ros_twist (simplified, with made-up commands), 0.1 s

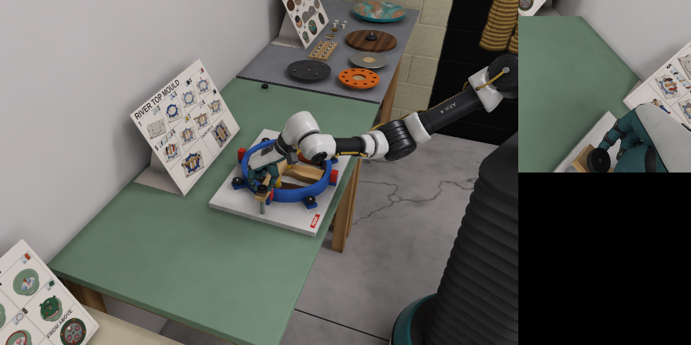R 539 -559 118, 0 0 -100, 65 -76 0, 12, tips 14 28 124, 17 65 126, 6 44 70, -10 42 62, -22 41 56. Base. Camera 1229 200 970, -53 -59 -61, -74 67 -1

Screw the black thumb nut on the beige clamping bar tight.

twist: {linear: {x: 0.000, y: 0.000, z: 0.000}, angular: {x: 0.00, y: 0.00, z: 0.00}}
gripper: {position: 0.000}
thumb: {thumb_x: -0.032, thumb_y: -0.151, thumb_z: 0.038}
index: {index_x: -0.018, index_y: 0.151, index_z: 0.038}
middle: {middle_x: 0.000, middle_y: 0.000, middle_z: 0.000}
ring: {ring_x: 0.000, ring_y: 0.000, ring_z: 0.000}
little: {little_x: 0.000, little_y: 0.000, little_z: 0.000}
cmd_vel: {linear: {x: 0.000, y: 0.000}, angular: {z: 0.00}}
